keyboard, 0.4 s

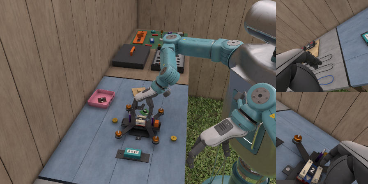R 22 666 812, -4 98 -21, -98 0 19, 32, tips 15 14 125, 15 80 126, 6 44 73. L 206 517 444, 0 100 0, 97 0 25, 96, tips 15 12 123, 21 -106 124, 4 -106 125. Base. Camera 744, 0 55 83, 100 -1 0

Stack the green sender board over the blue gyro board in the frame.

R> r28 w2 q1
